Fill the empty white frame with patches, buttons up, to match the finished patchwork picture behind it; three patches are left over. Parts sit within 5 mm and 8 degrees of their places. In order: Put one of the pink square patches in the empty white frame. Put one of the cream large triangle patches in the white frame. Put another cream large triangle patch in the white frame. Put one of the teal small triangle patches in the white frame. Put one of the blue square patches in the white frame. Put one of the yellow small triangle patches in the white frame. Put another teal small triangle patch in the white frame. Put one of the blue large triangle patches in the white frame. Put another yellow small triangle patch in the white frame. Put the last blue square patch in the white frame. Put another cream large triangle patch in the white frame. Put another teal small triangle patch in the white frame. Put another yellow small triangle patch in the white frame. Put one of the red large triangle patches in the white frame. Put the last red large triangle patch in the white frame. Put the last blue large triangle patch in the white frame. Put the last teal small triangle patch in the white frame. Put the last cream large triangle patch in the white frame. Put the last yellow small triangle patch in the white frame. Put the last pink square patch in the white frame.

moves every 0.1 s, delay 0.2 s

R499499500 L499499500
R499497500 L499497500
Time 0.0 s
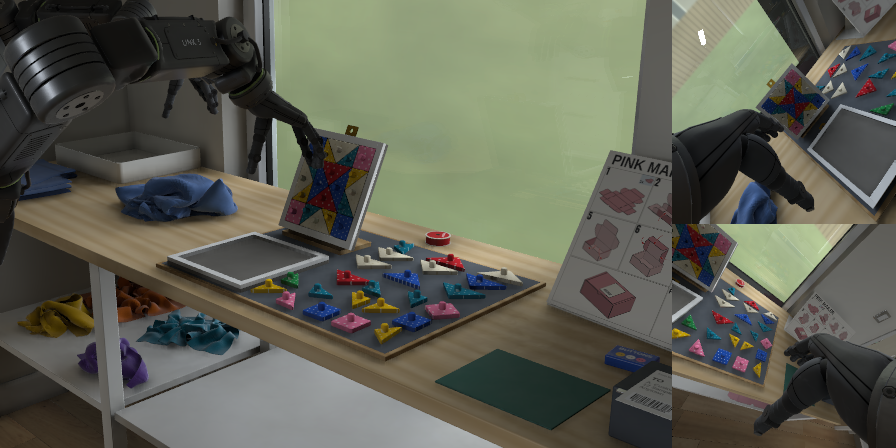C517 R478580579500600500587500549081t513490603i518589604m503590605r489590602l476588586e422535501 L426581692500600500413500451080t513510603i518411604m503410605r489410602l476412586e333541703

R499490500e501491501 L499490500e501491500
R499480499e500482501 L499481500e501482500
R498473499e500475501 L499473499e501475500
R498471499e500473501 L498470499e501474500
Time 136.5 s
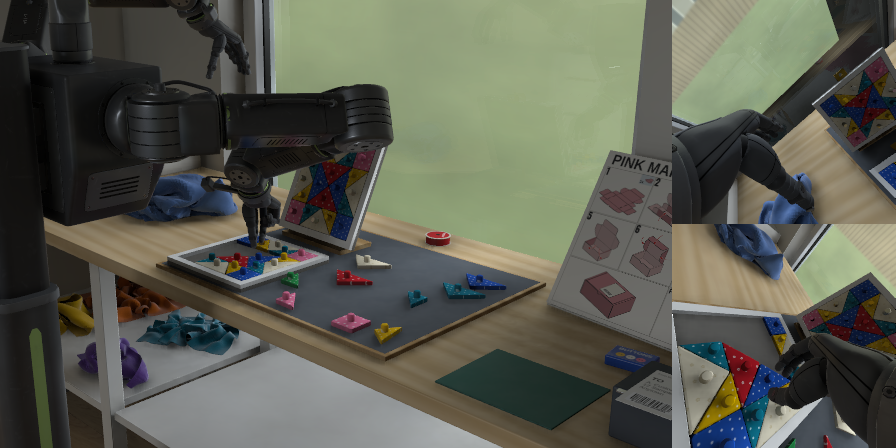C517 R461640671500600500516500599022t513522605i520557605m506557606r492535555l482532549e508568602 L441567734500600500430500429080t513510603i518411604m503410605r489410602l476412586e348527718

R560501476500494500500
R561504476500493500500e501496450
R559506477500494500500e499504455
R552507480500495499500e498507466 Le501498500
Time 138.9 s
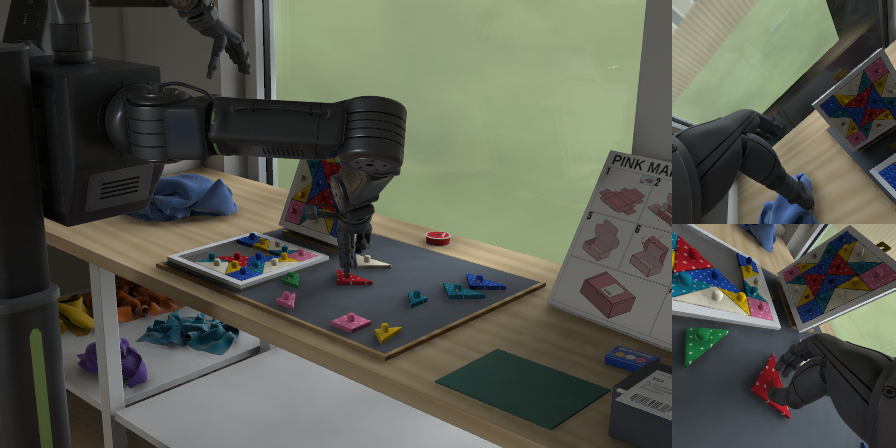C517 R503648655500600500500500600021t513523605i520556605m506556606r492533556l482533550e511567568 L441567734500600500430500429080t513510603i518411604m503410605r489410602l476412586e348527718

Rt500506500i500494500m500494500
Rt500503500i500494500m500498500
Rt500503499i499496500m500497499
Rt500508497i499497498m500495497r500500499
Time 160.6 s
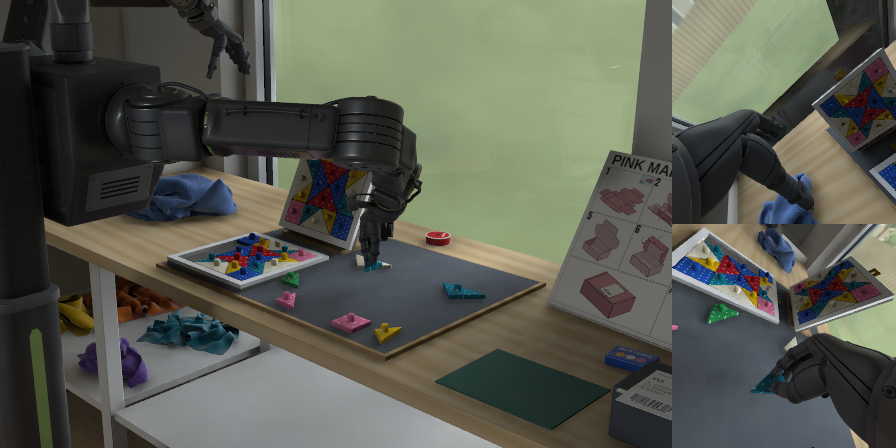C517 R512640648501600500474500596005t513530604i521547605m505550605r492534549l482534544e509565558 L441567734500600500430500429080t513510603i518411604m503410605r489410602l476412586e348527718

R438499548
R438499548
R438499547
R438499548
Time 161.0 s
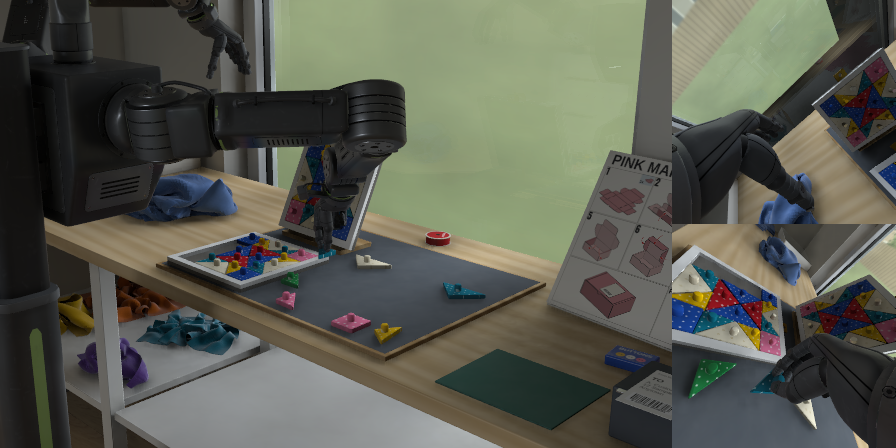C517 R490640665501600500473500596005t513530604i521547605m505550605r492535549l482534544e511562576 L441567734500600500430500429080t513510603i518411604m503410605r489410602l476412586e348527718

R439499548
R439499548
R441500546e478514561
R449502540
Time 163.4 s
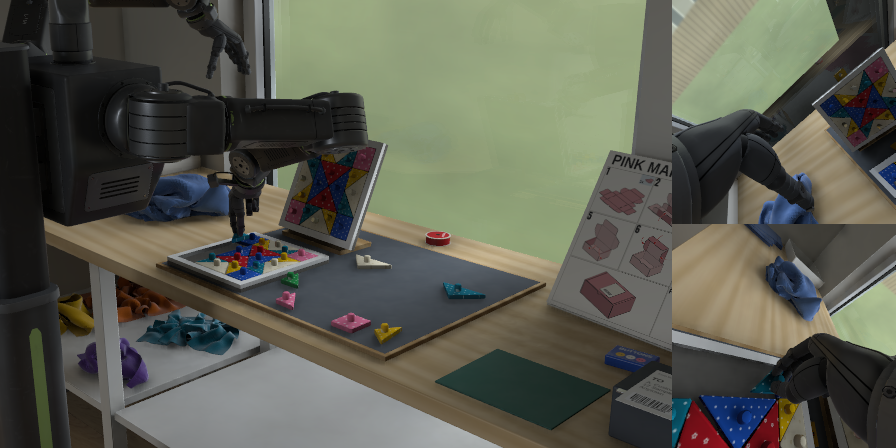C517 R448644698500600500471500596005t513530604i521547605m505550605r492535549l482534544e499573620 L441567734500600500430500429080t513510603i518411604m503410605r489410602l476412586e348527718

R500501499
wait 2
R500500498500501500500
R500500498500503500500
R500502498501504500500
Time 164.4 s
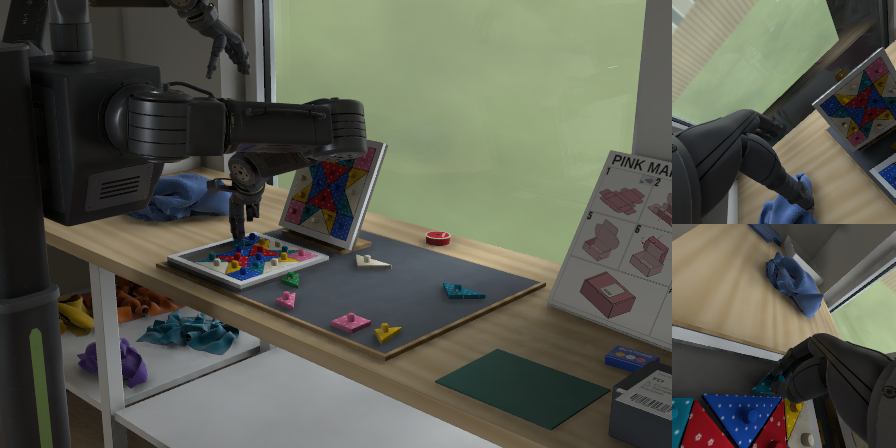C517 R448646698500600501474499596005t513530604i521547605m505550605r492535549l482534544e498576620 L441567734500600500430500429080t513510603i518411604m503410605r489410602l476412586e348527718

R502502499
R503501499
hold
hold
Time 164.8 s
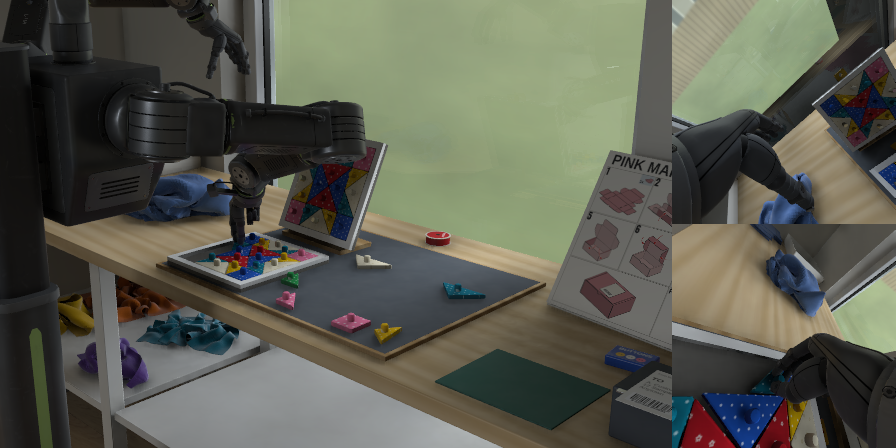C517 R448648698500600500474500596005t513530604i521547605m505550605r492535549l482534544e498577620 L441567734500600500430500429080t513510603i518411604m503410605r489410602l476412586e348527718

hold
R500501499t501506498i499497499m500496498r500501499
Rt500502500i500499500m500499500r500501500
R500501499t500499500i500501500m500501500r500499500
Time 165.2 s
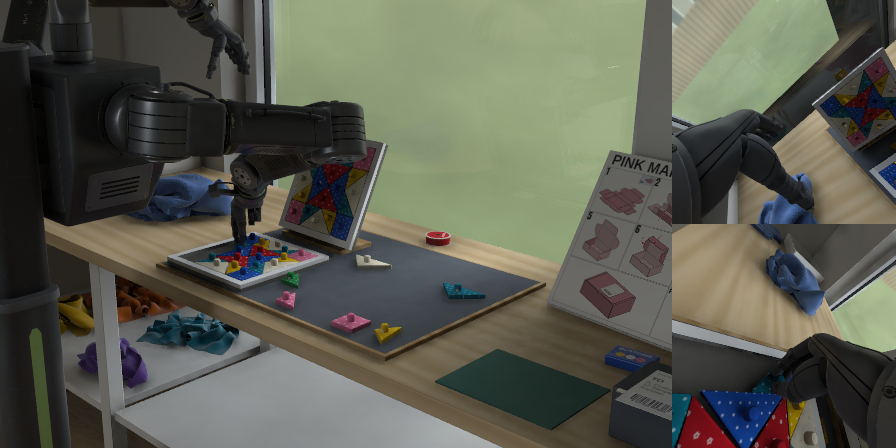C517 R449648698500600500474500597005t513530604i521547605m505550605r492535549l482534544e498577620 L441567734500600500430500429080t513510603i518411604m503410605r489410602l476412586e348527718

Rt500499500i500501500m500502500r500499500
Rt500498500i500502500m500502500
Rt500498500i500503500m500503500
Rt500495500i500507500m500505500r500500501l500500501
Rt500494500m500503500r500500502l500500502
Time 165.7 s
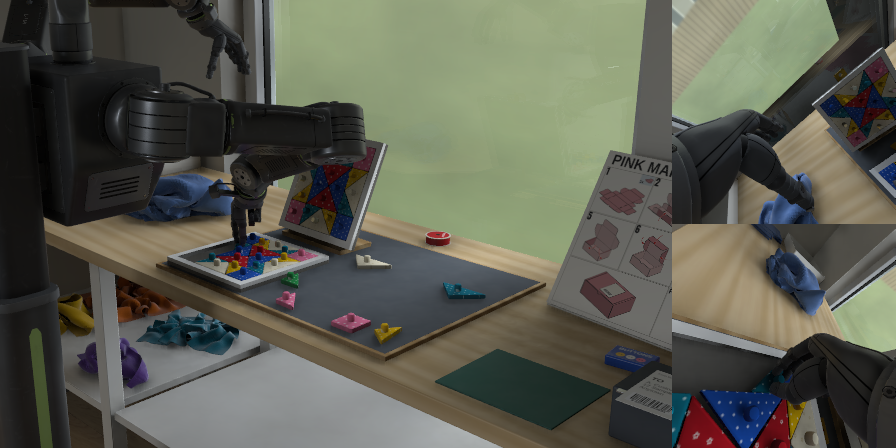C517 R449649698500600500474500596009t513528605i521549606m505551605r492534548l482534544e498577620 L441567734500600500430500429080t513510603i518411604m503410605r489410602l476412586e348527718

Ri499504500r500501504l500499502
R500498498t500498500i499503500r500500503
R500491498t500498500i499503500m500501500r500500503l501498503
R501483497500501500500i500502500e503488498
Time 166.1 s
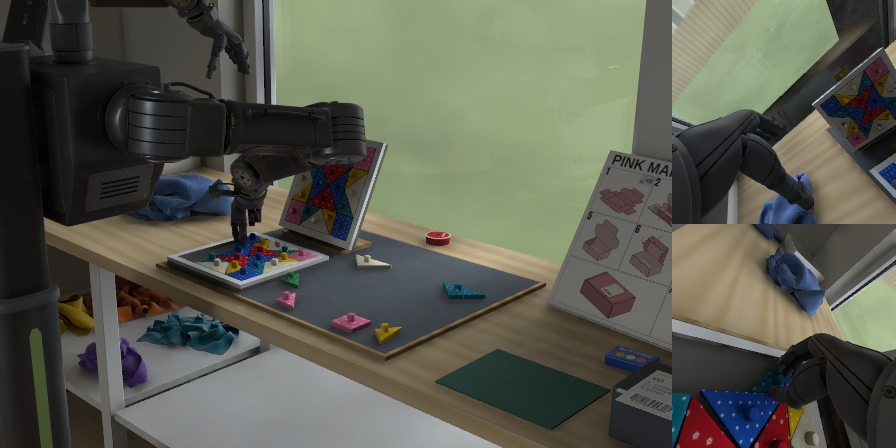C517 R449649698500600500474500596019t513523605i521555605m505555605r492534550l482534545e498578620 L441567734500600500430500429080t513510603i518411604m503410605r489410602l476412586e348527718

R506479491500504500500r500500502e507486492
R513480483500509500500m500501500l500500501e512489482
R523484472500515500500r500500502l500500501e517494470
R533487463500520500500e520498459
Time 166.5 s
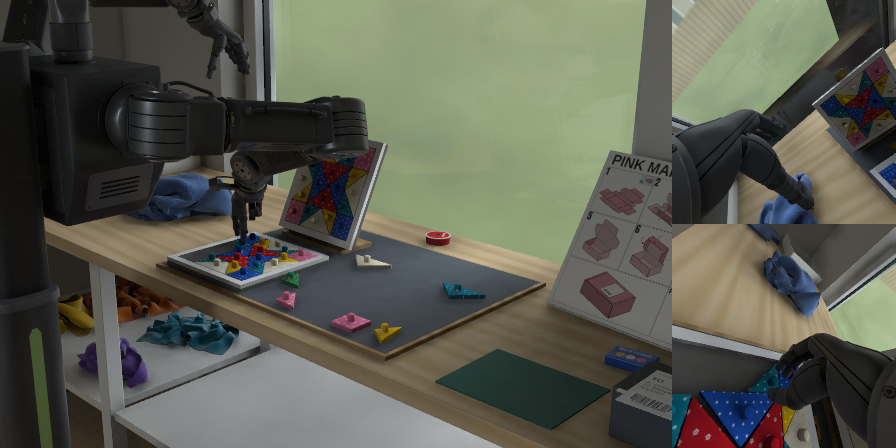C517 R450644697500600500475500597022t513522605i520557605m505556605r492534554l483532548e499574619 L441567734500600500430500429080t513510603i518411604m503410605r489410602l476412586e348527718

R543491459500524500500l500500501e520500452
R551496459500526500500e517501450
R557499464500528500500l500501501e514500451
R561500470499528500500e510500456
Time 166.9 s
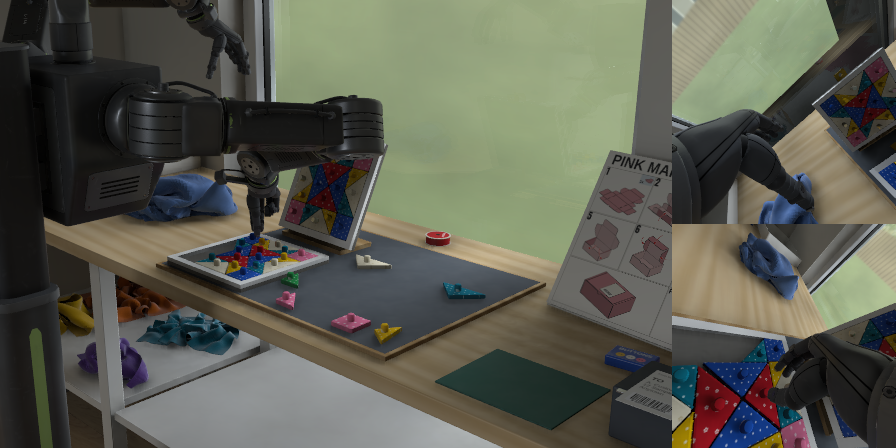C517 R460639686500600500497500600023t513522605i520557605m505557605r492534555l482532549e506573606 L441567734500600500430500429080t513510603i518411604m503410605r489410602l476412586e348527718

R565501478499529500500e506499466
R567502486499529499500
R568504495500529499500
R566506502500527499500
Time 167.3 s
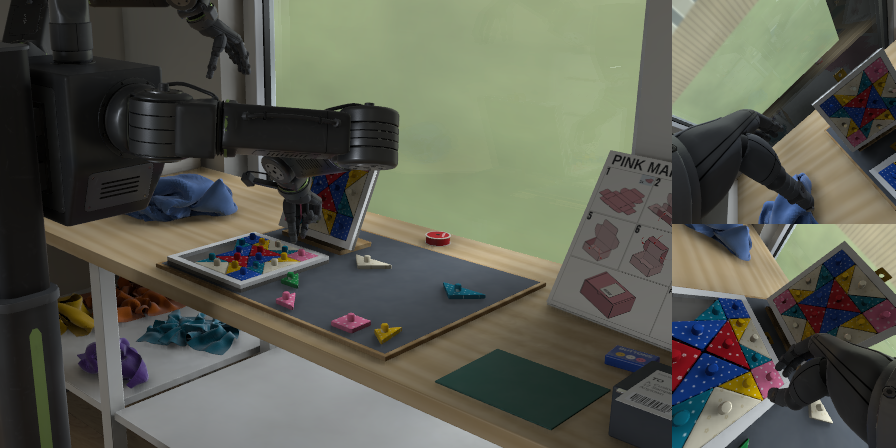C517 R482639675500600500531500595023t513522605i520557605m505557605r492534555l482533550e510573590 L441567734500600500430500429080t513510603i518411604m503410605r489410602l476412586e348527718

R557508506500524499500
R545507508500519499500e498504513
R530506507500513499500e498503513
R519504505500508499500e499500509
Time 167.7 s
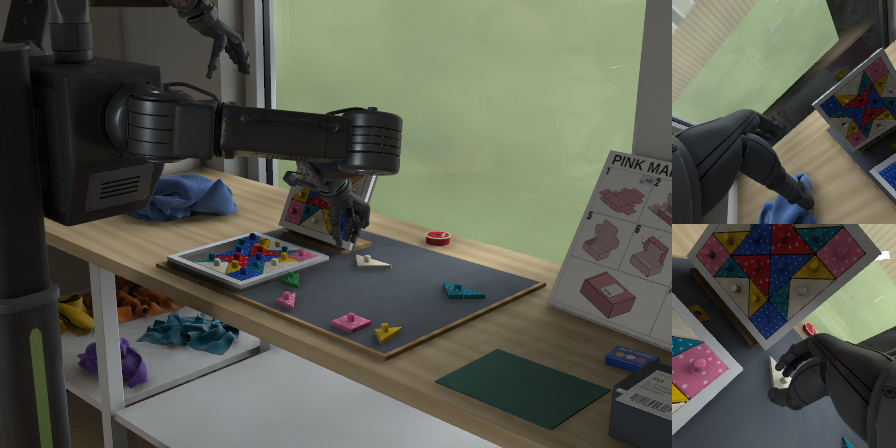C517 R505641675500600500560500580023t513522605i520557605m505557605r492534555l482533550e511574587 L441567734500600500430500429080t513510603i518411604m503410605r489410602l476412586e348527718

R509503502500504500500e499502506
R503501501500502500500
hold
hold
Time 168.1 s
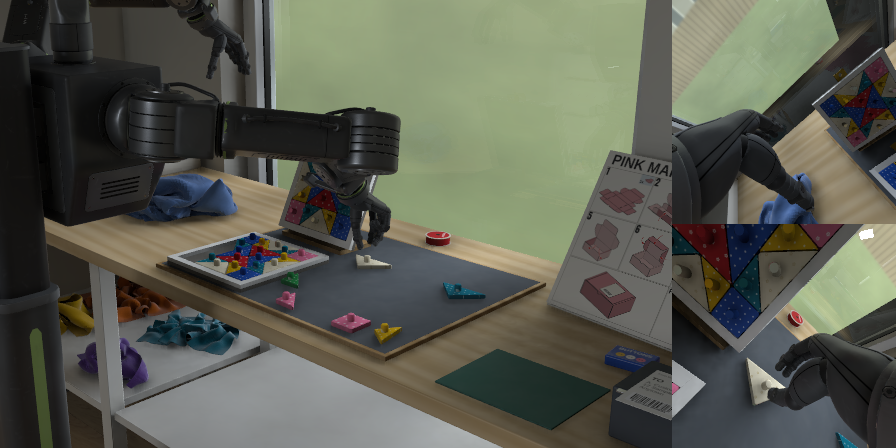C517 R513643677500600500570500571023t513522605i520557605m505557605r492534555l482533550e510575589 L441567734500600500430500429080t513510603i518411604m503410605r489410602l476412586e348527718

hold
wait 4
R499506499
R498512499
R498516499
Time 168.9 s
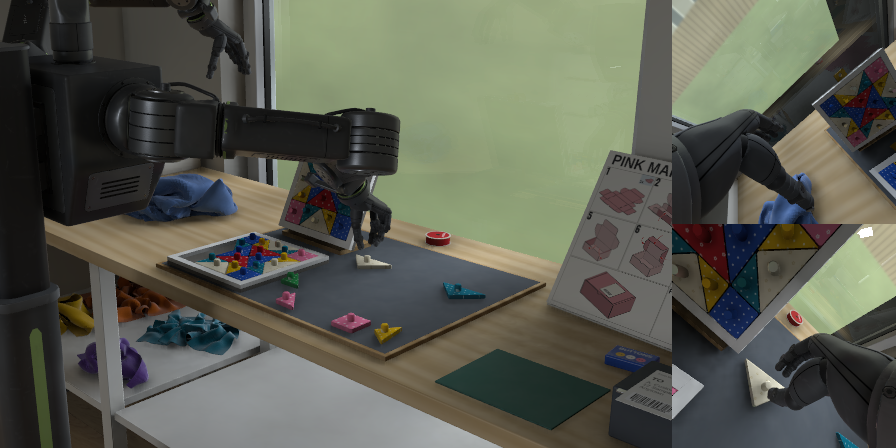C517 R513643678500600500570500571023t513522605i520557605m505557605r492534555l482533550e510575590 L441567734500600500430500429080t513510603i518411604m503410605r489410602l476412586e348527718

R499515499t500503500i500497500m500497500
R499512499t500505500i500495500m500495500
R500508499t500505500i500495500m500495500
Rt500505500i500494500m500495500
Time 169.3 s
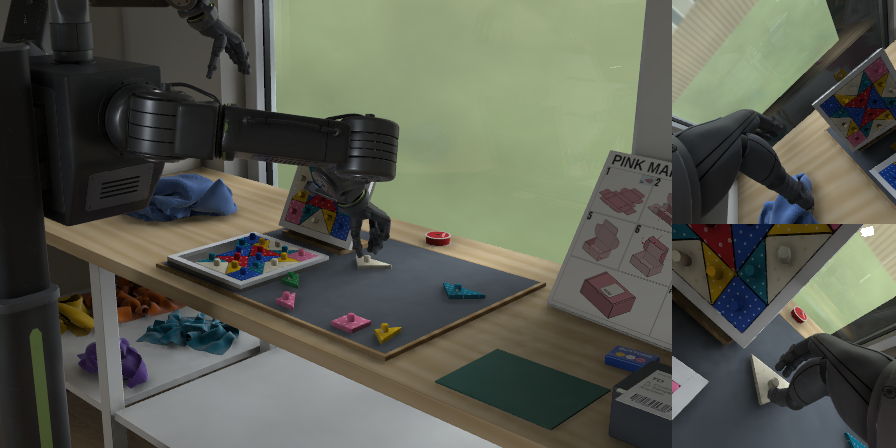C517 R513648678500600499570500571022t513522605i520557605m505556605r492534555l482533550e510578591 L441567734500600500430500429080t513510603i518411604m503410605r489410602l476412586e348527718

Rt500505500i500494500m500495500
Rt500505500i500494500m500495500
Rt500501500i500494500
Rt500503499i499498499m500498499
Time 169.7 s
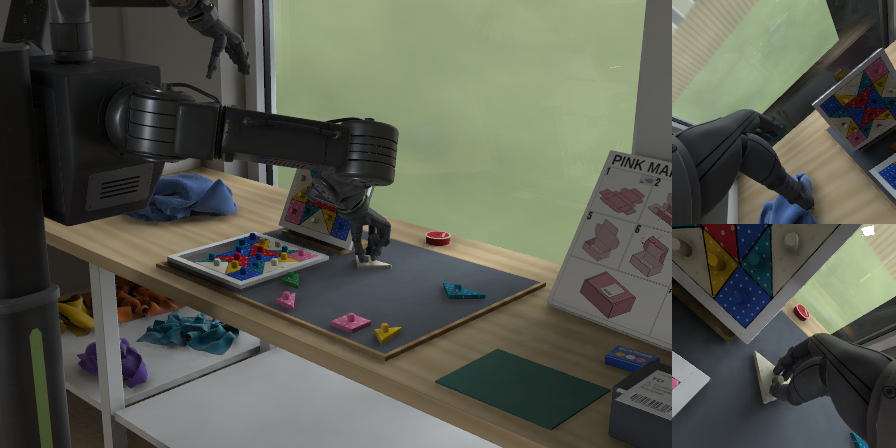C517 R513650678500600499570500571009t513528605i520550606m506550606r492534555l482533550e509579591 L441567734500600500430500429080t513510603i518411604m503410605r489410602l476412586e348527718

Rt500508497i499497498m499496498r500500498l500500499
Rt501510497l500500498
R499497499t501510497i499496499m500496498r500500497
R499488499l501500498
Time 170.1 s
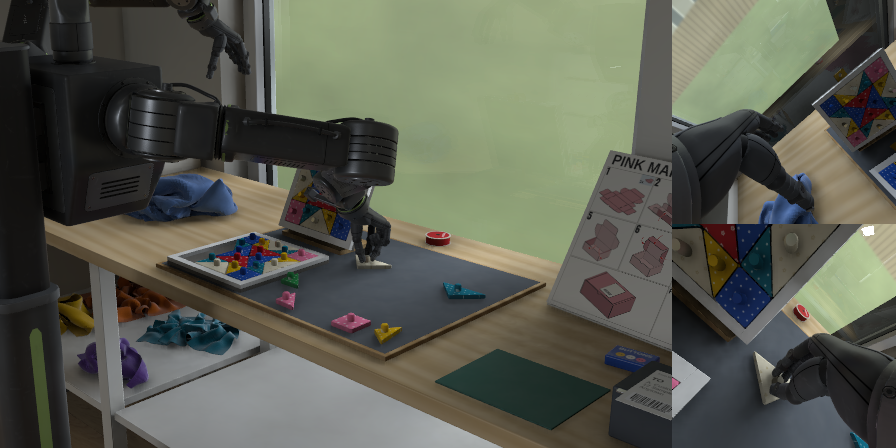C517 R513650678500600500570500571007t513528605i520547606m505548606r492534555l482533550e509579591 L441567734500600500430500429080t513510603i518411604m503410605r489410602l476412586e348527718

R497477499500499500500t500508498m500495498r499500498l501500498
R491472499500494500500i499495498r499500498e503484495
R481474498500489500500e503484494
R467482498500481500500r500500498l500500498e502488495
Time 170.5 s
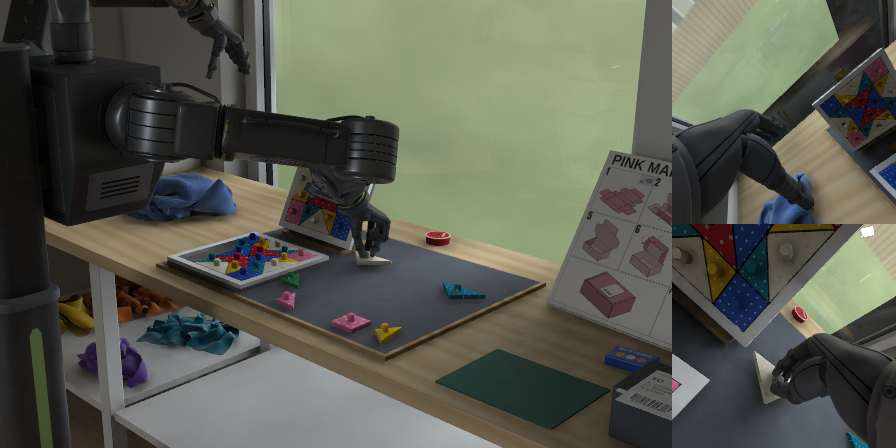C517 R513647678500600500570500571006t513530604i520547606m505549606r492534552l483533547e510578590 L441567734500600500430500429080t513510603i518411604m503410605r489410602l476412586e348527718

R456490498500475500500e501494496
R447495500500469500500e500496501
R441498502500466500500t501509497i499497499r500501498l500501499e500497504
R439499505500465501500e499495512
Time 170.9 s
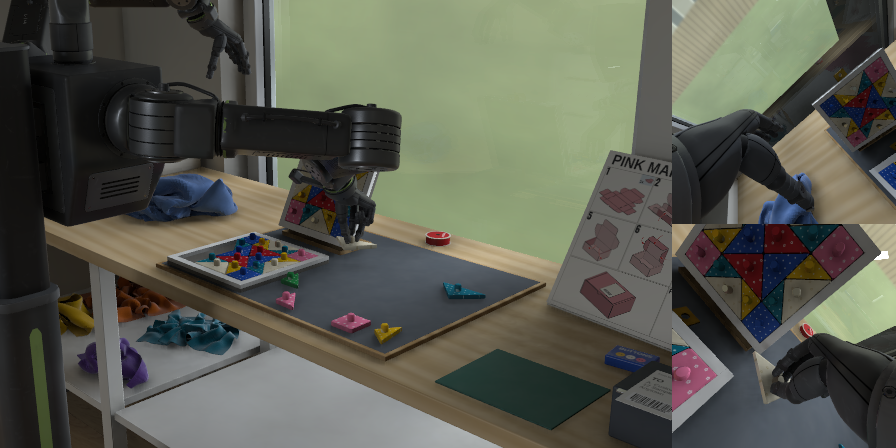C517 R503640677501600500555500584006t513529605i520547605m505548606r492534550l482533545e511573588 L441567734500600500430500429080t513510603i518411604m503410605r489410602l476412586e348527718

R438499508500464501500
R439500511500464501500
R439500513501464501500
R440499516501464501500e490492539
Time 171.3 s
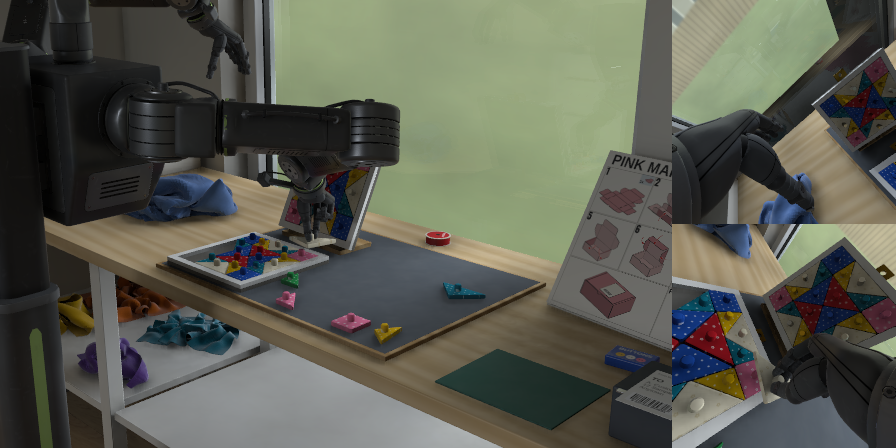C517 R482639679501600500516500599006t513530605i520547606m505548606r492535548l482534544e510571591 L441567734500600500430500429080t513510603i518411604m503410605r489410602l476412586e348527718

R440499519500464501500e486488546
R441500522500464500500e482484551
R444500524501465500500
R452502523501470501500
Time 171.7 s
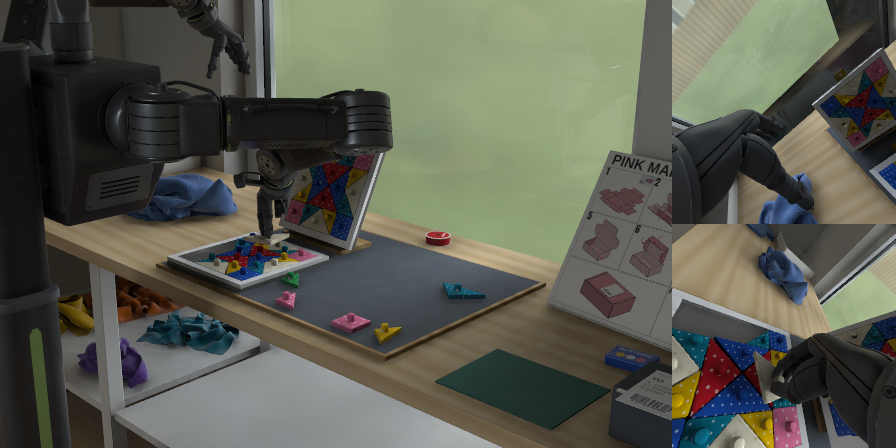C517 R461639684500600500472500596006t513530604i520547606m505548606r492535548l482534544e507569604 L441567734500600500430500429080t513510603i518411604m503410605r489410602l476412586e348527718

R463503519501476501500
R475504513500484501500
R484504507501490500500
R492502503501495500500
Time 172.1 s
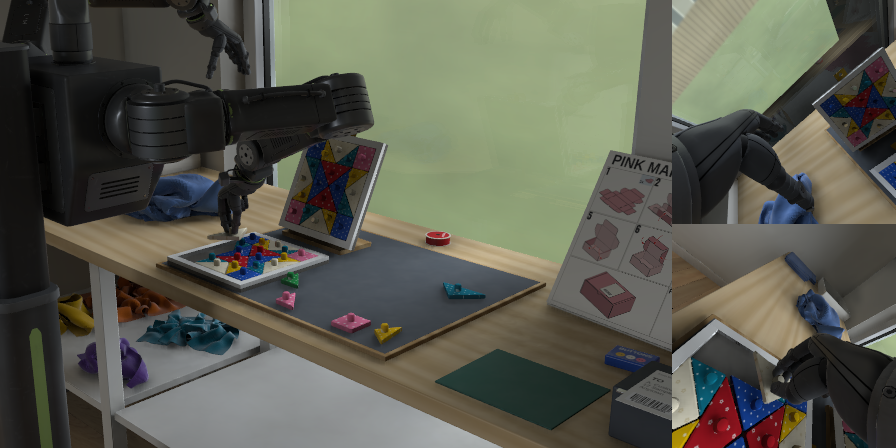C517 R443640692500600500438500578006t513530604i520547606m505548606r492535548l482534544e499566620 L441567734500600500430500429080t513510603i518411604m503410605r489410602l476412586e348527718

hold
hold
hold
hold
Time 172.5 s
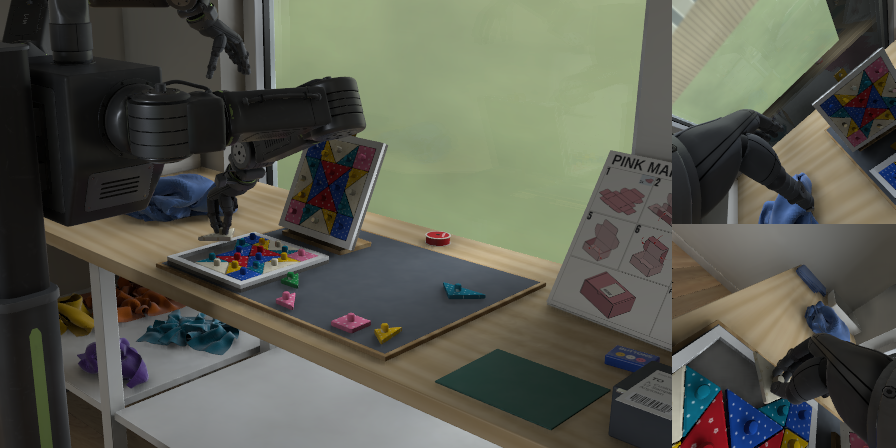C517 R439641694500600501431500572006t513530604i520547606m505548606r492535548l482534544e497568624 L441567734500600500430500429080t513510603i518411604m503410605r489410602l476412586e348527718

hold
R500500498
hold
hold
R500499498
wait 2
R500505498
R500511498e497504504
R500512498e497505504
R500508498e499504501
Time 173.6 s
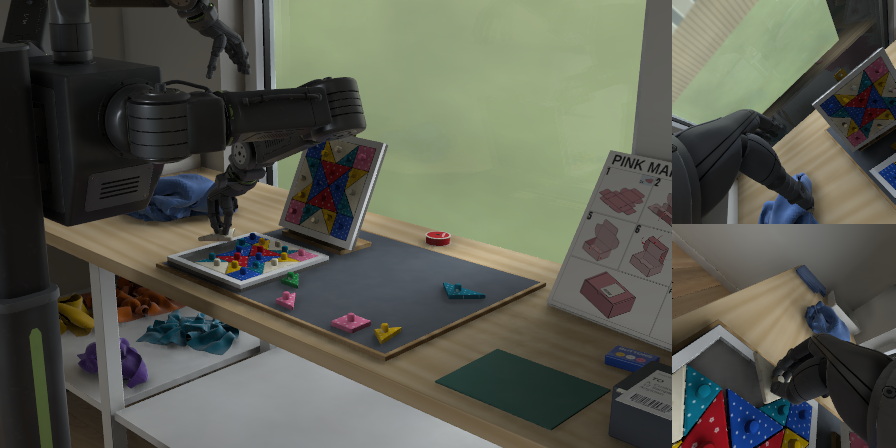C517 R440642694500600501431499572006t513530604i520547606m505548606r492535548l482534544e497568623 L441567734500600500430500429080t513510603i518411604m503410605r489410602l476412586e348527718

hold
hold
R500500499
hold
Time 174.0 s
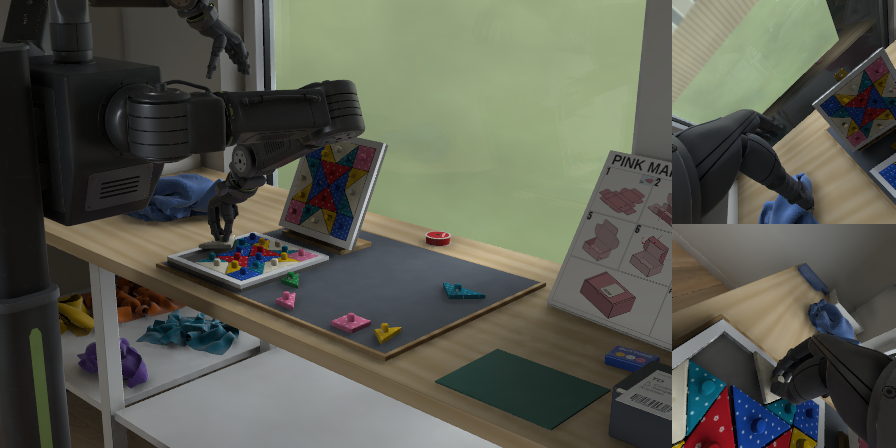C517 R440645694500600501431499572006t513530604i520547606m505548606r492535548l482534544e496569624 L441567734500600500430500429080t513510603i518411604m503410605r489410602l476412586e348527718

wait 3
R500501499
R500503499
R500504499
R500505498
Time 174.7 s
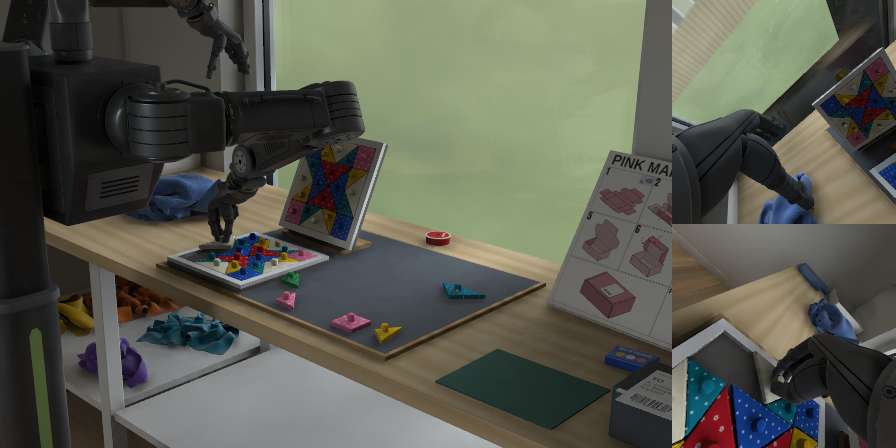C517 R440646694500600501431499572006t513530604i520547606m505548606r492535548l482534544e496570624 L441567734500600500430500429080t513510603i518411604m503410605r489410602l476412586e348527718

R500504499
R500503500
R500502501
R500501501
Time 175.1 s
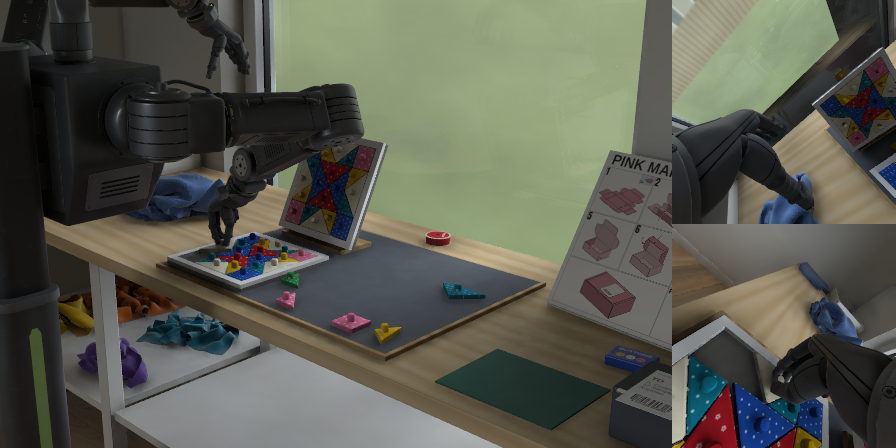C517 R440648694500600501431499572006t513530604i520547606m505548606r492535548l482534544e496571624 L441567734500600500430500429080t513510603i518411604m503410605r489410602l476412586e348527718

R500500501
hold
hold
hold
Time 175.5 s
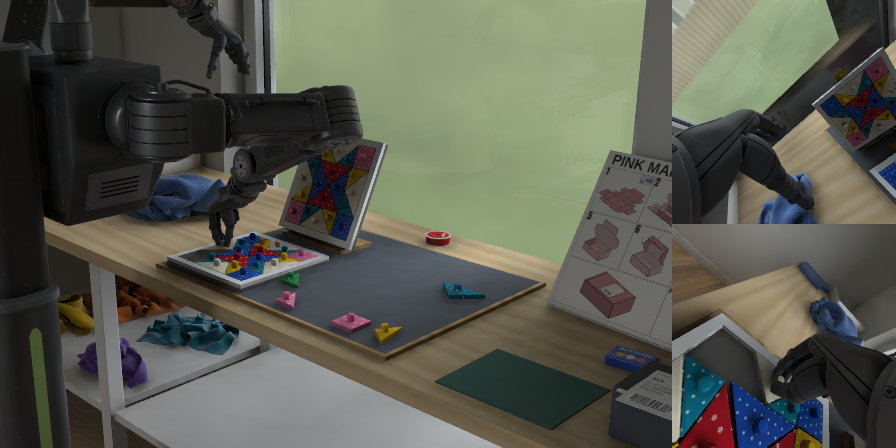C517 R440648695500600501431499572006t513530604i520547606m505548606r492535548l482534544e496572625 L441567734500600500430500429080t513510603i518411604m503410605r489410602l476412586e348527718

R500501499t500506498m500496498
Rt500502500i500499500m500499500
R500501498t500499500i500501500m500501500
Rt500499500i500502500m500502500
Rt500498500i500502500m500502500
Rt500498500i500503500m500503500
R499500499t500494500i500506500m500506500r500500501l500500501
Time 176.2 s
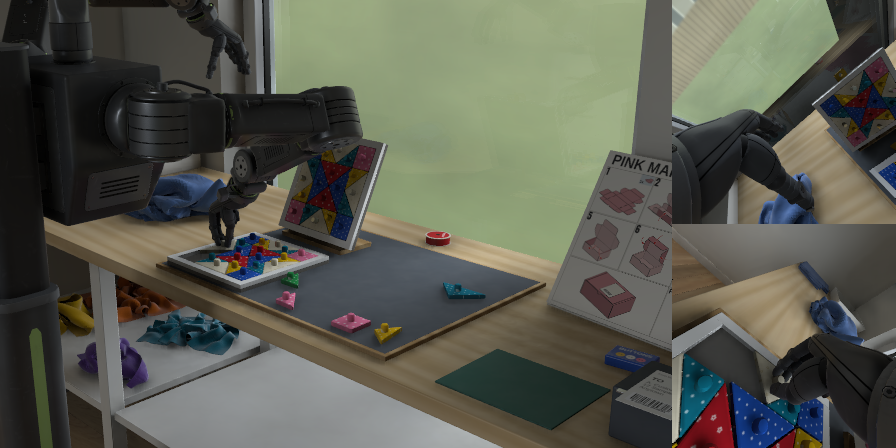C517 R440649695500600501431499572009t513528605i520549606m505550606r492535548l482534544e496572625 L441567734500600500430500429080t513510603i518411604m503410605r489410602l476412586e348527718

Rt500494500r500498502l500499503
Rt500494500r500498503
R500499499t500495500m500501500r500499504l500500503
R500492498t500495500i500503500m500502500r500500504l500500502
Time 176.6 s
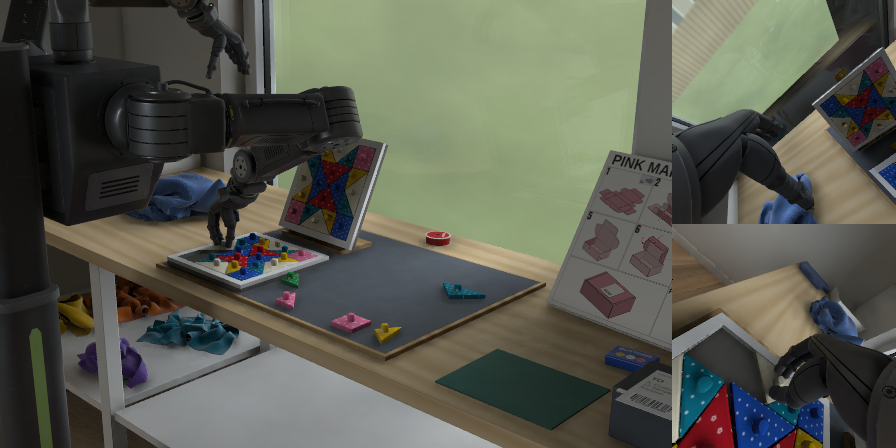C517 R440649695500600501431499572018t512524604i520554606m505555606r492534550l482533546e496572625 L441567734500600500430500429080t513510603i518411604m503410605r489410602l476412586e348527718

R502484497
R508479493500501500500t500501500i500501500m500501500l500500501
R517480487r500500501l501500501
R530483478500504500500t500503500e519487471
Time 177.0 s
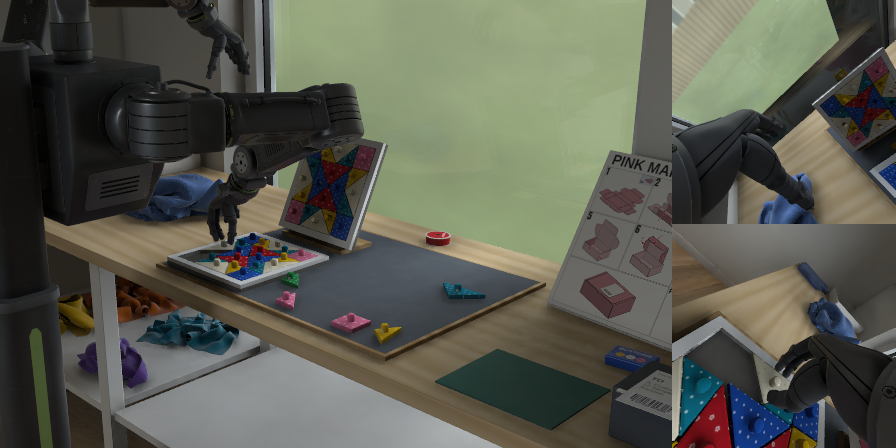C517 R440645695500600501431499572026t512519604i520557606m505557606r492533554l482533548e496571624 L441567734500600500430500429080t513510603i518411604m503410605r489410602l476412586e348527718

R542487469500506500500e523486458
R551491461500510500500l500500501e525488448
R555496456499513500500e524492440
R555498452499516500500e520495436
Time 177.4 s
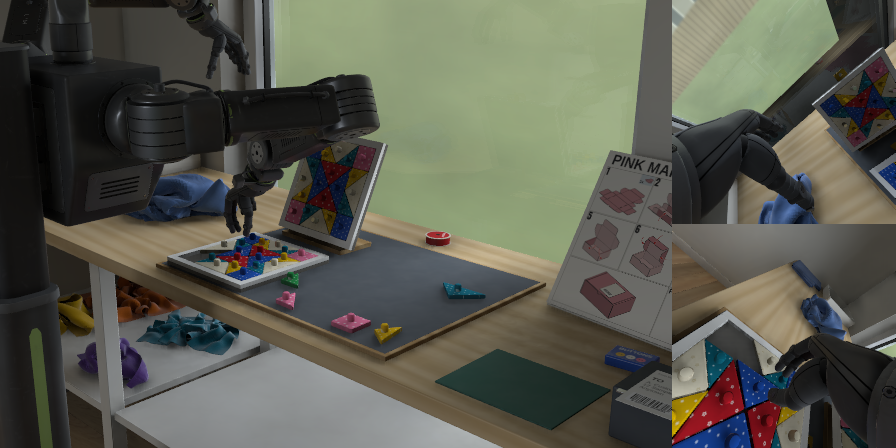C517 R452640687500600501435499576023t512522604i520556606m505557606r492533555l482533549e502566615 L441567734500600500430500429080t513510603i518411604m503410605r489410602l476412586e348527718

R554500449499518500500e515496434
R553500447499521500500e510495431
R551500445499523500500
R549500443500525500500
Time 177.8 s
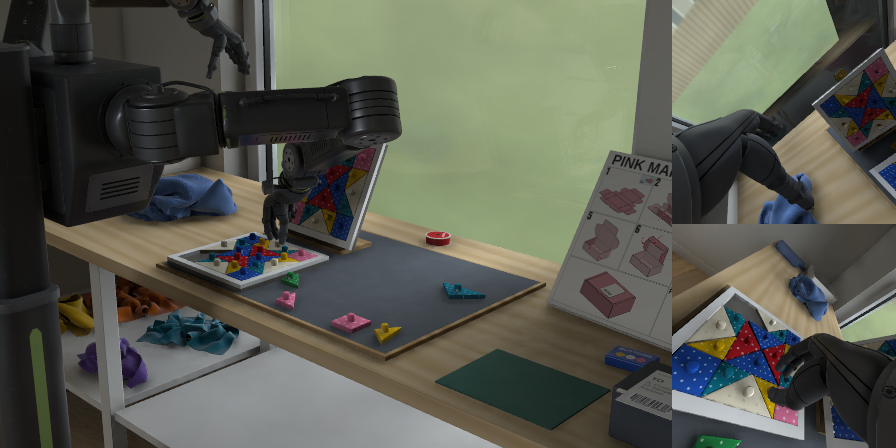C517 R472639671500600501451499587022t512522604i520556606m505557606r492533555l482533550e510563592 L441567734500600500430500429080t513510603i518411604m503410605r489410602l476412586e348527718

R546500441500526500500
R544501439499528500500
R542501437499530500500
R539501436499532500500
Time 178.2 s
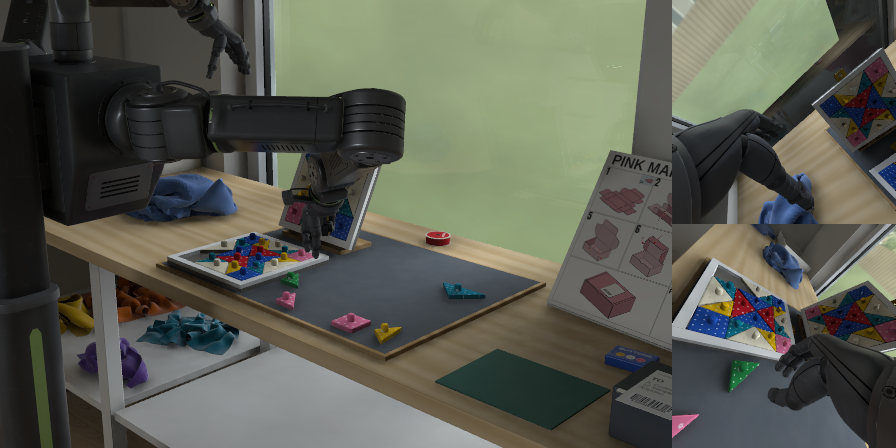C517 R489639651500600501480499598022t512522604i520556606m505557606r492533555l482533550e510564565 L441567734500600500430500429080t513510603i518411604m503410605r489410602l476412586e348527718

R537501435499534500500
R534501433499536500500
R532502432499537499500
R529504430499538499500
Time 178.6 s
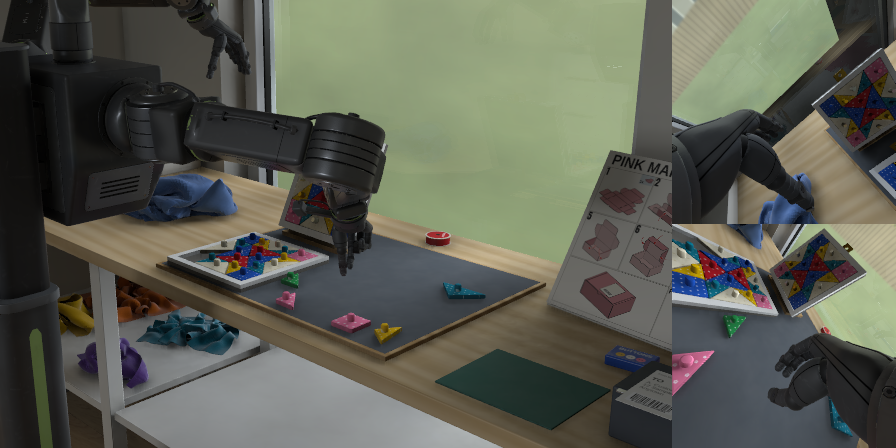C517 R503639629500600501519499598022t512522604i520556606m505557606r492533555l482533550e500568539 L441567734500600500430500429080t513510603i518411604m503410605r489410602l476412586e348527718

R527506431499539499500e452508457
R521507439499535500500
R516507450499529500500
R511506465499521500500
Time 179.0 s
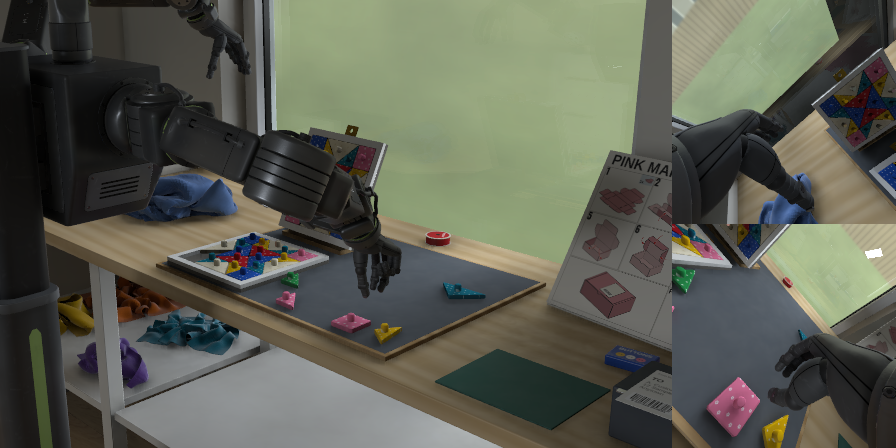C517 R514641605500600501561499579022t512522604i520556606m505557606r492533555l482533550e484570519 L441567734500600500430500429080t513510603i518411604m503410605r489410602l476412586e348527718

R506505477499514500500
R503503488
hold
hold
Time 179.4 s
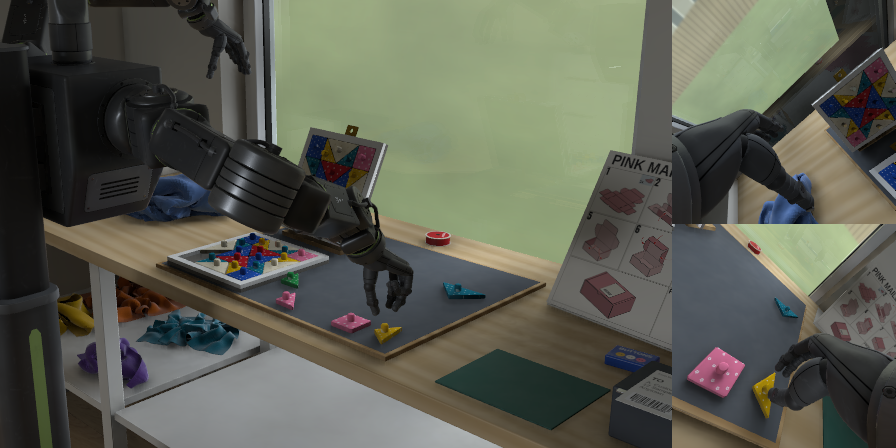C517 R518643593500600500578500562022t512522604i520556606m505557606r492533555l482533550e474572513 L441567734500600500430500429080t513510603i518411604m503410605r489410602l476412586e348527718

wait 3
R498499501
hold
R498499501
hold
